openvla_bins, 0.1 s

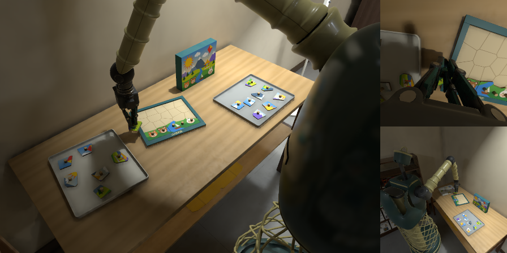R -248 -30 1153, -1 72 69, 89 -31 33, 10. Base. Camera 859, 0 -72 -69

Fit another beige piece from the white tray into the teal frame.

137 125 132 128 149 149 0 128 128 128
